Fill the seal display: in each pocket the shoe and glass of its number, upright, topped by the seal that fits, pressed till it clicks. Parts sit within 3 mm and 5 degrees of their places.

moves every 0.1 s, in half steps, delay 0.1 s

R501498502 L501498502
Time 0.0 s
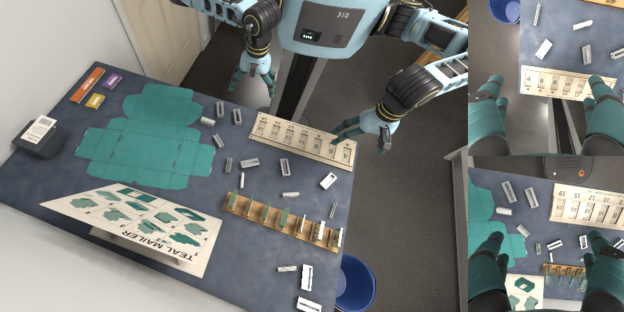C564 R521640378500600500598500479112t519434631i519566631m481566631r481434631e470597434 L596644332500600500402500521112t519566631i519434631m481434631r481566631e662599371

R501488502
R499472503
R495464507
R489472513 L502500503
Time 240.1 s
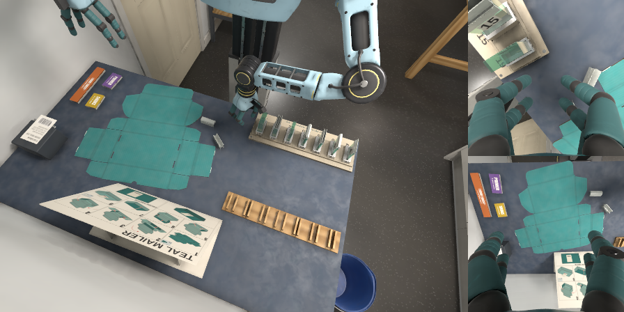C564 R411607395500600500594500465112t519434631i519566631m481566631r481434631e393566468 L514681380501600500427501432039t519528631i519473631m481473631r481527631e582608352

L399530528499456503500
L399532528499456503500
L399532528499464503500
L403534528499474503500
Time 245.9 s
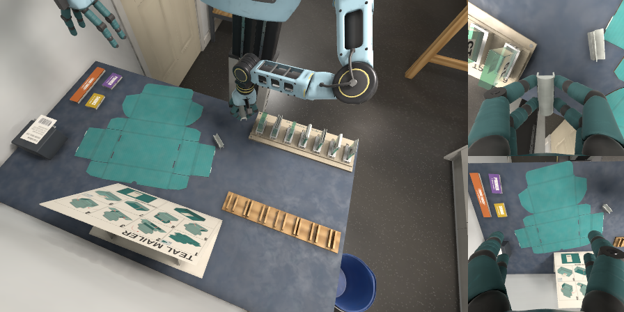C564 R411607395500600500594500465112t519434631i519566631m481566631r481434631e393566468 L516682384499600500401499487017t519516630i519483630m481484631r481517630e579603348

L555480491501548497500
L558482492502548499500
L561484490500546500500
L564488491500540500500
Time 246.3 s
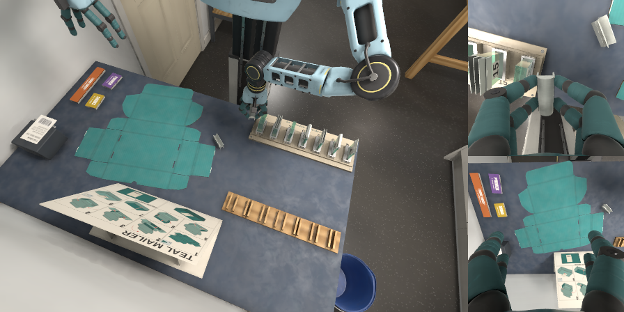C564 R411607395500600500594500465112t519434631i519566631m481566631r481434631e393566468 L526679383500600500401500515017t519516630i519483630m481484631r481517630e587597346

L556502493500528500500
L544514496499516498500e528484505
L524516498
L511510498
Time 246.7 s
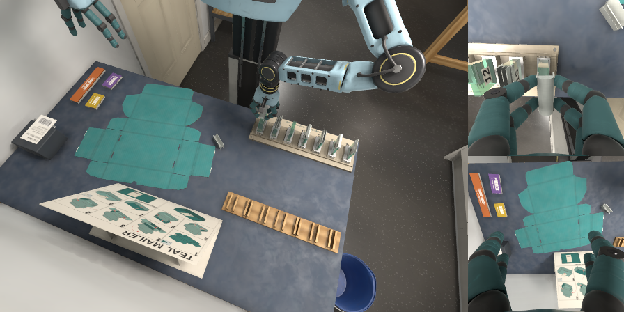C564 R411607395500600500594500465112t519434631i519566631m481566631r481434631e393566468 L536679381500600500406500535017t519516630i519483630m481484631r481517630e596591346

hold
hold
hold
L500506500501504497500
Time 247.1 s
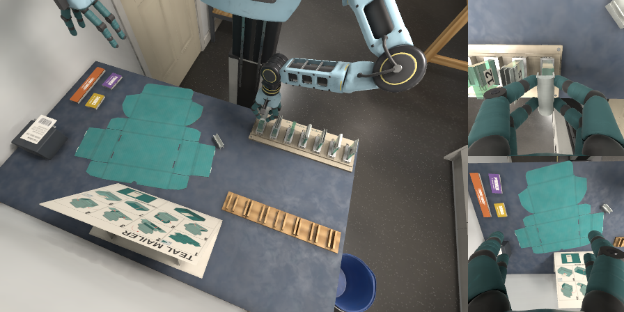C564 R411607395500600500594500465112t519434631i519566631m481566631r481434631e393566468 L536680381500600499406500535017t519516630i519483630m481484631r481517630e595591346

L496512498
L496516498501504497500
L499516498t500476488m500539474r500463476
L501516502
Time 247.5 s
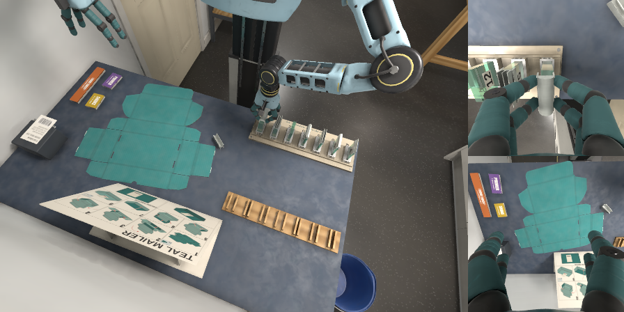C564 R411607395500600500594500465112t519434631i519566631m481566631r481434631e393566468 L536681381502600500407502536017t519516630i519483630m481484631r481517630e594592346

L503516501
L503512501
hold
hold
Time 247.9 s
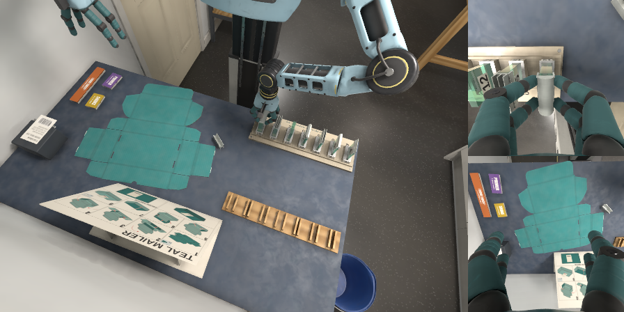C564 R411607395500600500594500465112t519434631i519566631m481566631r481434631e393566468 L536684380502600500407502537017t519516630i519483630m481484631r481517630e593593346

hold
L501506502
L501512502
L504516502
L504518502
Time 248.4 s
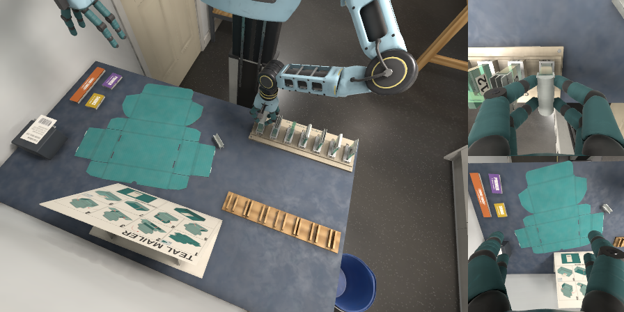C564 R411607395500600500594500465112t519434631i519566631m481566631r481434631e393566468 L536685381502600500407502537017t519516630i519483630m481484631r481517630e593594346

L505522501
L505524501t500475487m500538475r500463477
hold
hold
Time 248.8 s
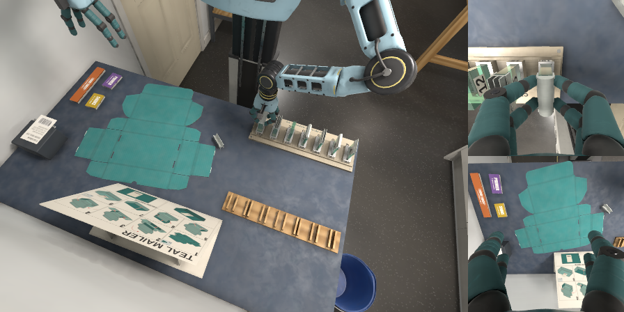C564 R411607395500600500594500465112t519434631i519566631m481566631r481434631e393565468 L535685381502600500407502537017t519516629i519483630m481483630r481516630e593594346

L505522501
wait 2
L506514499
L506506499
L505502497
L503500498t500481492i500531484m500531484r500471485
Lt500493498i500511496m500511496r500489496
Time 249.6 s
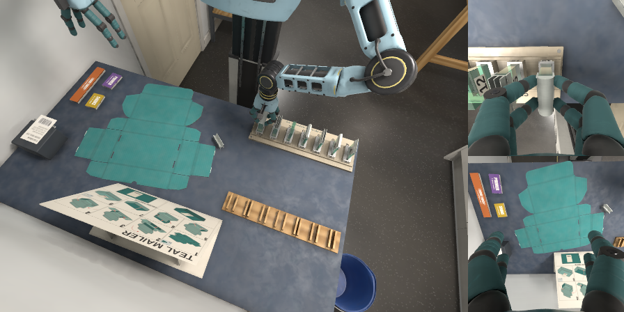C564 R411607395500600500594500465112t519434631i519566631m481566631r481434631e393566468 L536685380502600500407502537017t519516629i519483630m481483630r481517630e593594346

Lt500501500i500499500m500499500r500501500
Lt500503500i500497500m500497500r500503500
Lt500504500i500495500m500495500r500504500
Lt500506500i500494500m500493500r500506500
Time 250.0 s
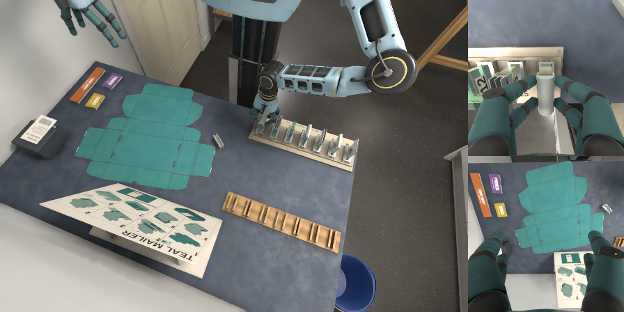C564 R411607395500600500594500465112t519434631i519566631m481566631r481434631e393566468 L536685380502600500407502537022t519518630i519480631m481481631r481519630e593594346

L503500501t500507501r500506501
Lt500504501m500497500r500504501
L503496501m500499500
L501478502
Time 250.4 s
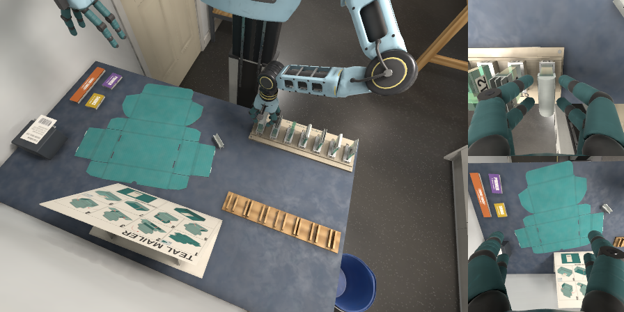C564 R411607395500600500594500465112t519434631i519566631m481566631r481434631e393566468 L536685380502600500407502537034t519525631i519475631m481475631r481525631e593594346

L500458500m500501500r500499500
L489448497501494502500t500496499i500506499m500506499r500493498
L474452492500486504500t499500500i500500501m500501500r500499500
L453470486500474504500t500496499i500506499m500506499r500494499e474494487
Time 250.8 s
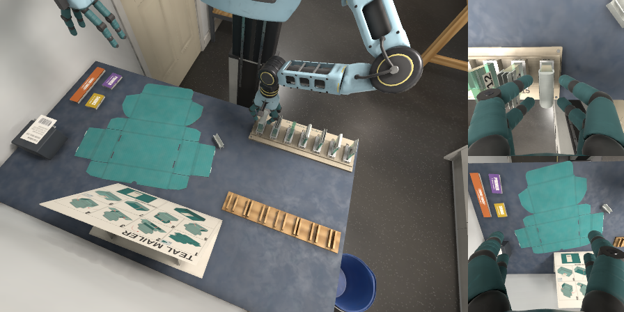C564 R411607395500600500594500465112t519434631i519566631m481566631r481434631e393566468 L535680380502600500407501536033t519524631i519475631m481476631r481524631e594591346

L438486480499464503500t500501501i500499501m500498501r500502501
L430502475500456500500i500499500
L429510476500454500500
L430520478500452500500
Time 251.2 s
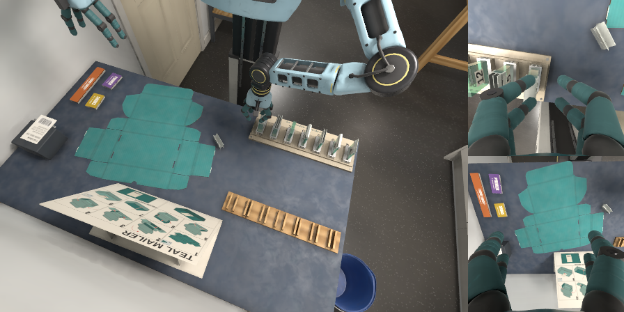C564 R411607395500600500594500465112t519434631i519566631m481566631r481434631e393566468 L526676377500600500402500518030t519524631i519477631m481477631r481522631e588592344

L432528479500452500500
L431534477498452501500
L431536477499454503500
L430536475499454503500
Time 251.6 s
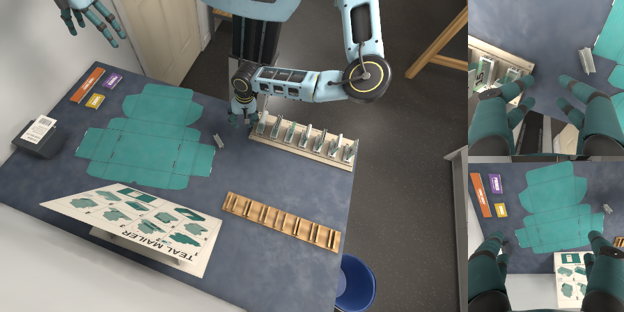C564 R411607395500600500594500465112t519434631i519566631m481566631r481434631e393566468 L513680372501600501401501489032t519524631i519476631m481476631r481524631e578598344

L430536475499454503500
L428536475498454501500
L429540476498456501500
L441542481498468501500
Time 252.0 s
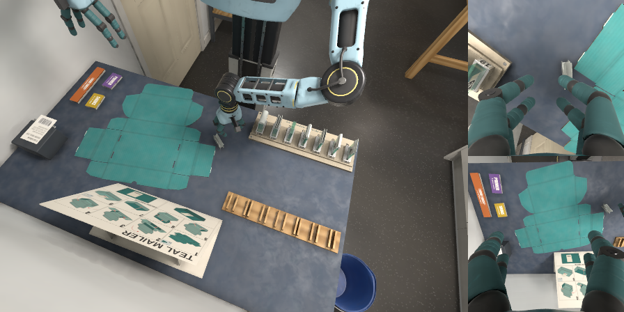C564 R411607395500600500594500465112t519434631i519566631m481566631r481434631e393566468 L501687368501600501407501462032t519524631i519476631m481476632r481524631e569604347

L457542485
L479530491498494504500
L494516497
hold
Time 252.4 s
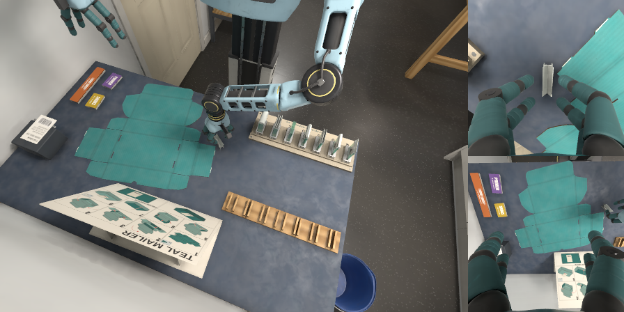C564 R411607395500600500594500465112t519434631i519566631m481566631r481434631e393566468 L491694365501600501414501449032t519524631i519476631m481476632r481524631e560608351

L503500501
L503500501500500500500
hold
hold
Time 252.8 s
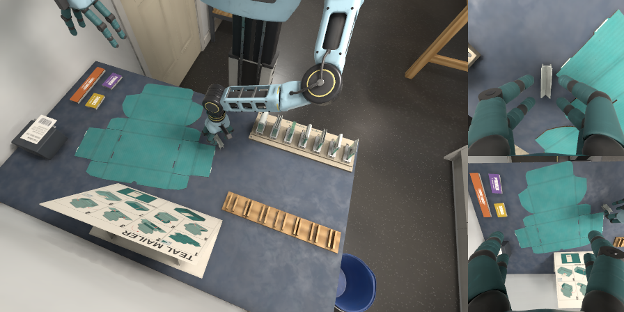C564 R411607395500600500594500465112t519434631i519566631m481566631r481434631e393566468 L492694365500600500414500449032t519524631i519476631m481476632r481524631e560609351

L501510502
L503524501500502500500
L503540501500504500500
L503546501498504501500
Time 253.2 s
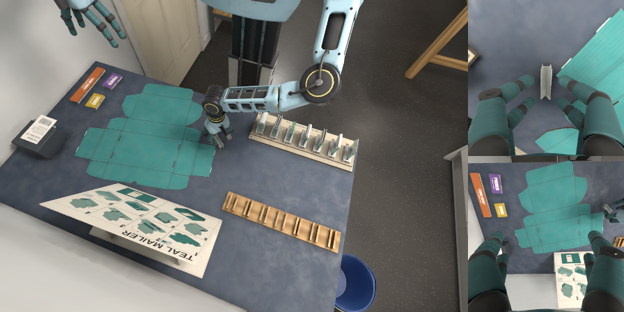C564 R411607395500600500594500465112t519434631i519566631m481566631r481434631e393566468 L491696365500600500414500449032t519524631i519476631m481476632r481524631e560609352

L504544502498504501500
L504534502
L503520501
hold
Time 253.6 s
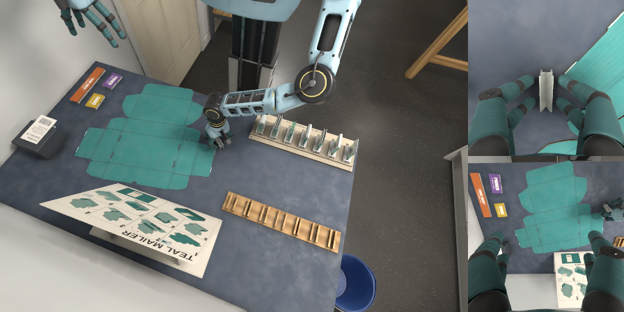C564 R411607395500600500594500465112t519434631i519566631m481566631r481434631e393566468 L492704365500600500413500451032t519524631i519476631m481476632r481524631e558612354

hold
L503500501t500494500i500505500m500506500r500494500
hold
Lt500494500m500506500
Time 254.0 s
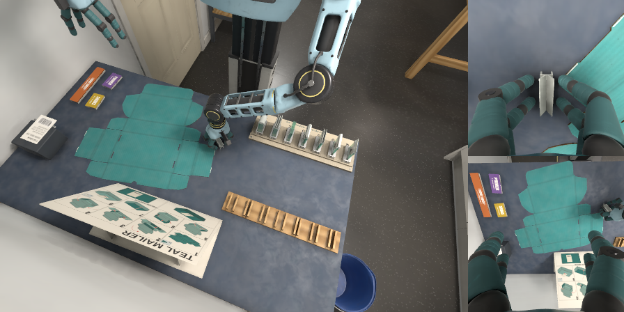C564 R411607395500600500594500465112t519434631i519566631m481566631r481434631e393566468 L492705365500600500413500452027t519521631i519478631m481478632r481521631e558612355

Lt500494500i500505500m500506500r500494500
Lt500494500i500505500m500506500r500494500
Lt500494500m500506500r500494500
Lt500494499i500505500m500501499r500499499
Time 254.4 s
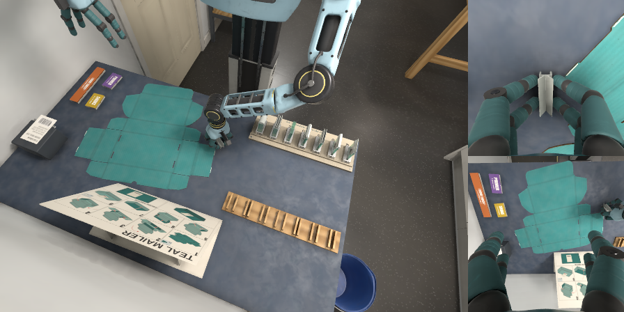C564 R411607395500600500594500465112t519434631i519566631m481566631r481434631e393566468 L492705365500600500413500452015t519514632i519483631m481484632r481515632e558612355

Lt500494497i500509497m500510496r500490496
Lt500484492i500525488m500526486r500475487
Lt500476486i500537476m500538475r500463476
L503496501t500475484i500539473m500540472r500462473
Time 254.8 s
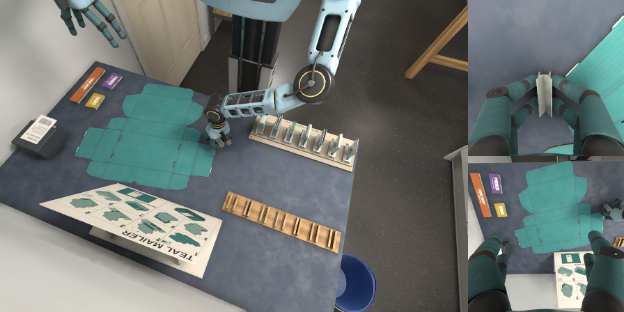C564 R411607395500600500594500465112t519434631i519566631m481566631r481434631e393566468 L492705365500600500413500451012t519512631i519484631m481486631r481513631e558612355

L504476500t500475485r500462474
L511456498i500538474r500463474
L531444494500508500500t500476486
L557442486500516500500
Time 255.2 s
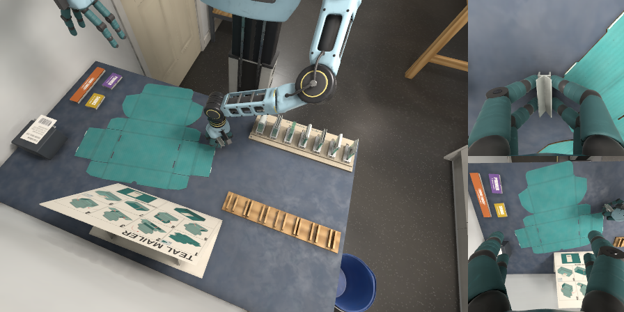C564 R411607395500600500594500465112t519434631i519566631m481566631r481434631e393566468 L493701365500600500412500452010t519511630i519485631m481486631r481513630e561610352

L588442477502528499500e582448458
L610442471502538499500
L624442471502544499500
L628442475502548499500
